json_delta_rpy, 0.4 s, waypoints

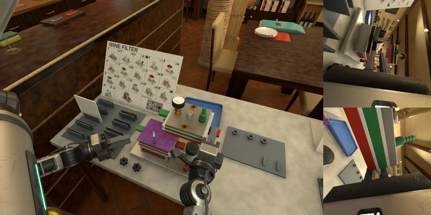R 531 27 197, 86 52 0, 1 -2 100, 11. L 314 240 94, 97 -23 0, 1 0 100, 14. Base. Camera 192 -179 662, 40 59 -70, 82 -57 -1

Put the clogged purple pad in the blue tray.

{"right": {"position": {"x": 42.8, "y": -73.7, "z": 0.2}, "rotation": {"roll": 1.1, "pitch": 0.5, "yaw": -0.3}, "grip": 0.00}, "left": {"position": {"x": -0.4, "y": -0.1, "z": 0.2}}}
